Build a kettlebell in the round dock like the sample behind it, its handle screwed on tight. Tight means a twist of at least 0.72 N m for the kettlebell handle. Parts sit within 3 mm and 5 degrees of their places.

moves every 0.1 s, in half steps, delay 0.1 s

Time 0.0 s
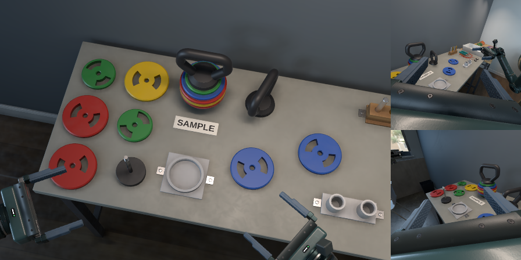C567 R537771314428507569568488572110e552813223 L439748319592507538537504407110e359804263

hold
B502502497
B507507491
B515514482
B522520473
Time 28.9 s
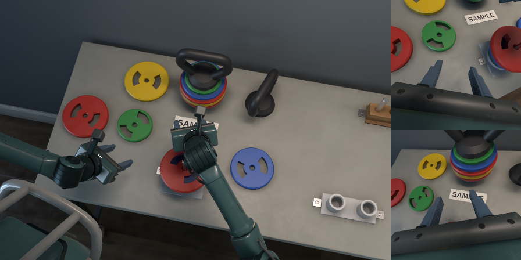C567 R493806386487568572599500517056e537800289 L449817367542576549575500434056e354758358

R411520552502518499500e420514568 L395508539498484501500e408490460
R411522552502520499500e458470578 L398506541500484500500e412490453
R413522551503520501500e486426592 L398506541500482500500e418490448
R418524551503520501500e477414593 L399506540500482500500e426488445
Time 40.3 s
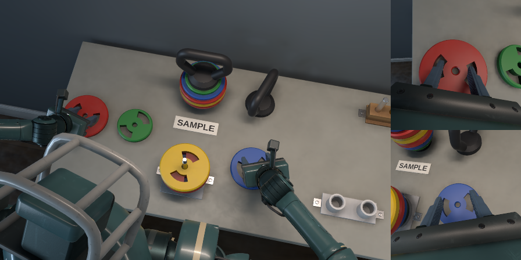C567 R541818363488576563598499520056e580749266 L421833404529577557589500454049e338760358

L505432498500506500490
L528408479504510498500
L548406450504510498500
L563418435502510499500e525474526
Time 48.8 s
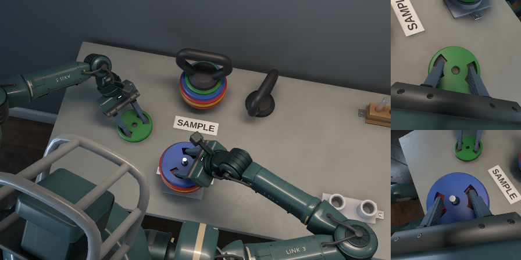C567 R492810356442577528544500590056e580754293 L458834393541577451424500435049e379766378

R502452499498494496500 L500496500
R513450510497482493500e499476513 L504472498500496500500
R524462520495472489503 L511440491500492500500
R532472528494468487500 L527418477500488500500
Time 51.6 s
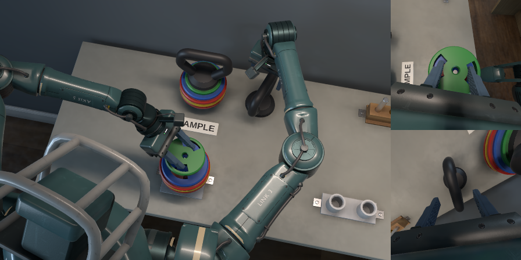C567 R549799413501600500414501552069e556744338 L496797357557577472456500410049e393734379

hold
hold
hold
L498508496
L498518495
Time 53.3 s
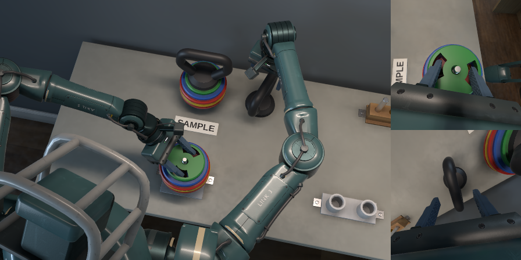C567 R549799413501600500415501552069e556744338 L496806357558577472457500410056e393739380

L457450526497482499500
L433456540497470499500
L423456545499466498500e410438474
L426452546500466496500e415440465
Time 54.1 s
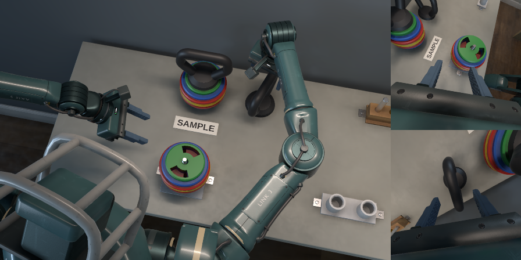C567 R549799413501600500415501552069e556744338 L467784374568573501502500400056e359718367

L427448547501466497500e425482443
L428450545501466497500
L441458539499470498500
L454468529499478498500
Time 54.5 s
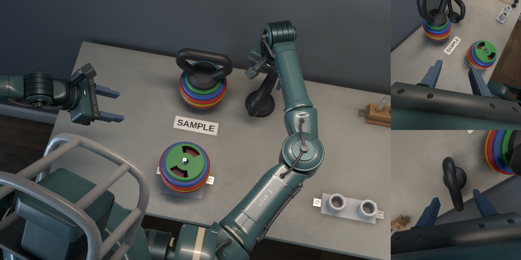C567 R549799413501600500415501552069e556744338 L453774383568571518525500403056e346716357

L475482518500488500500
hold
L501500502
L500500500
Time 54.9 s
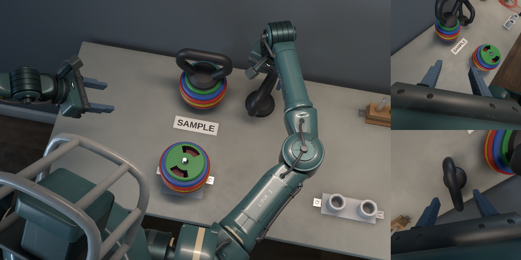C567 R549799413501600500415501552069e556744338 L448771386567571523532500405056e341716352

R500504500
R504522500
R509542500500498500489
R508550499
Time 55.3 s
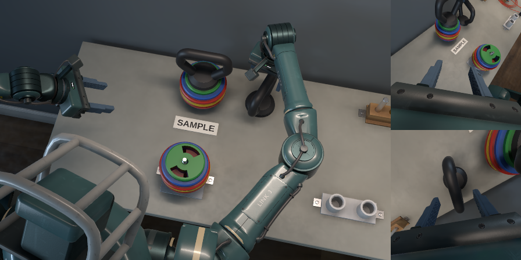C567 R550803413501600500414501551068e556746338 L448770386566571523532500405056e341716352

R504548498501500502480
R502544499
R500540500500500500500
R501524502
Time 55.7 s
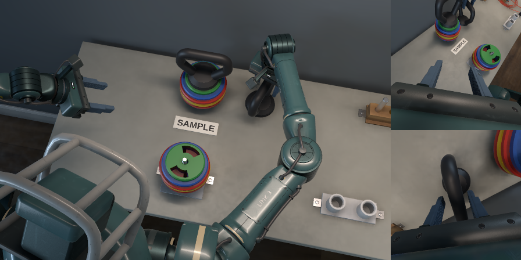C567 R551812413500600500414500551048e556750338 L448770386566571523532500405056e341716352

R500508500
hold
R500498500500500500460
R501498502500500500460
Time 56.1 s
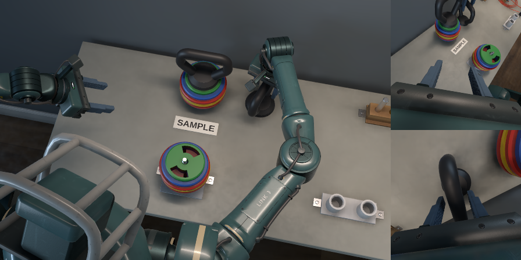C567 R550814413500600500414500551047e556751338 L448770386567571523532500405056e341716352

R500500500500500500460
R500500500500500500462
hold
R502500499
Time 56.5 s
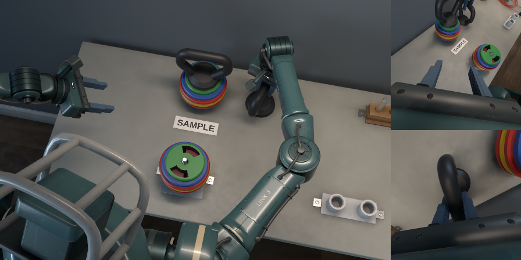C567 R550814413500600500414500551026e556751338 L448771386567571523532500405056e341716352

R501496497
R497472493500506500500
R487442486500514500500
R466420471502522499500
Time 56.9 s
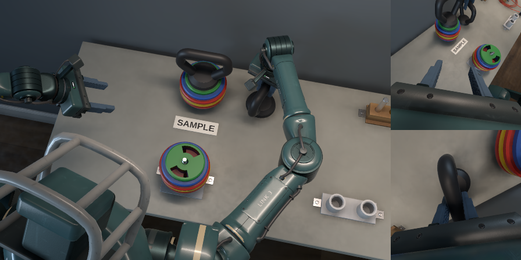C567 R550811412500600499416501554026e557751338 L448771386566571522532500405056e341716352

R449416454500528500500e530454465
R445422445500530500500
R442426442500530500500
R439432440498532501500
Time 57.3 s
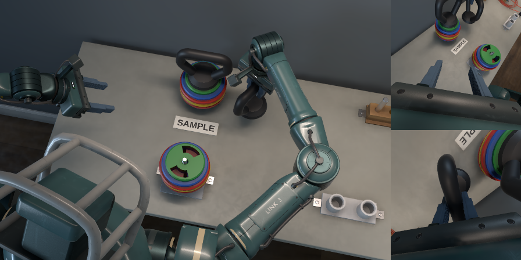C567 R540795402501600500429501571026e563742331 L448771386566571522532500405056e341716352

R436436439499532503500
R435442437501532502500
R431450432500532500500
R427460429498534501500
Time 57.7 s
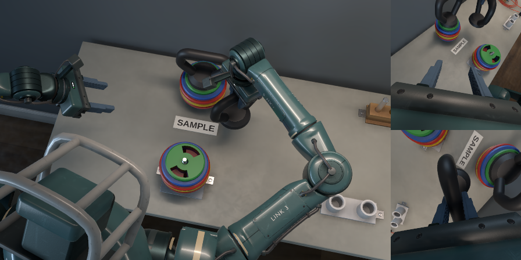C567 R526783388501600500449500586026e566736325 L448770386566571523532500405056e341716352

R425468428498534501500
R425476428500532500500e499476494
R425482428500532500500e496476500
R424488426498532501500e490478507
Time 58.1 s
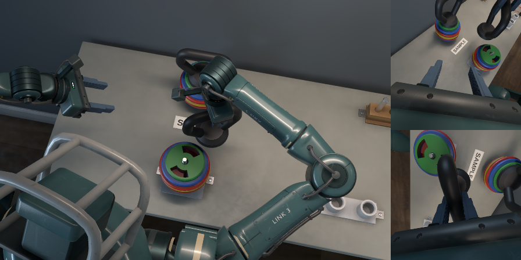C567 R510777372501600501472500596026e567732323 L448770386567571523532500405056e341716352

R425492428499530503500e485480511
R436496439501526502500e484482514
R450498452500520500500e486482513
R471498473498512501500
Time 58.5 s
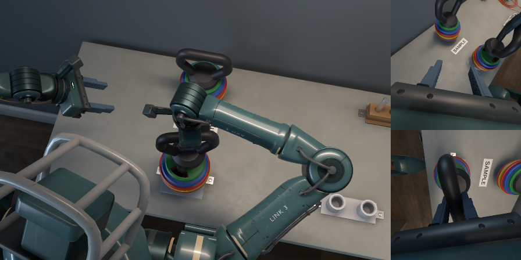C567 R495777356501600501495499600026e563727326 L448770386567571523532500405056e341716352

hold
hold
hold
R505502502
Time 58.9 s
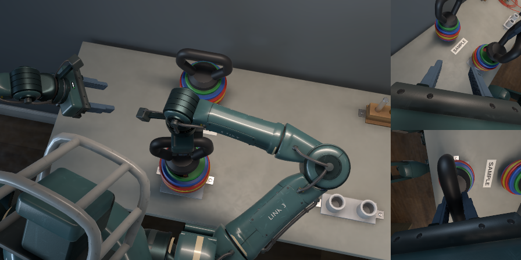C567 R493777355500600500497500600026e563727327 L448771386566571523532500405056e341716352

R510510507
R507514506
R503516501
R499518498
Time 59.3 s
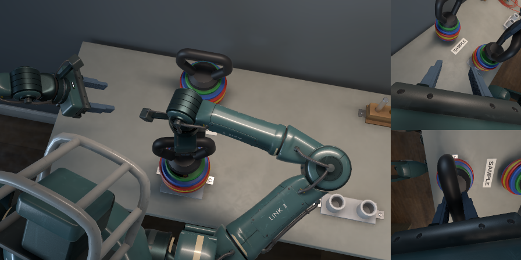C567 R495781356500600500497500600026e564729326 L448771386566571523532500405056e341716352

R499516498
R500510500
hold
hold
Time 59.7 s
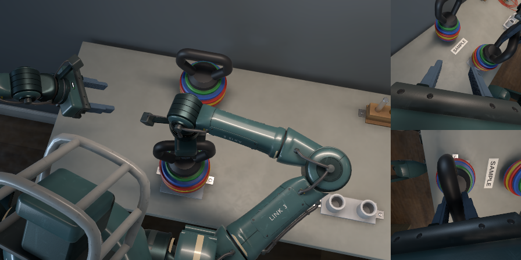C567 R495783356500600500497500600026e564730326 L448770386566571523532500405056e341716352

hold
R497500503500546500500
R497500503500590500500
R498500505500606500500e497484497
R498500505500608500500
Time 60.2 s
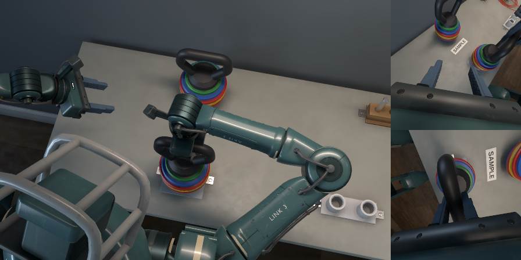C567 R495783355500600500539500592026e564728326 L448770386566571523532500405056e341716352

R499500507500610500500
R499500507498610501500e495482498
R500500509498610501500
R501504508500602500520
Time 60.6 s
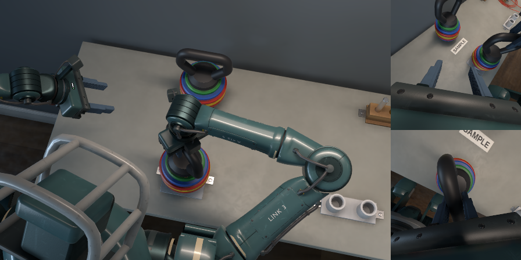C567 R495783355500600500590500544026e563726325 L448770386567571523532500405056e341716352

R502504510500564500500
R504504509500524500500
hold
hold
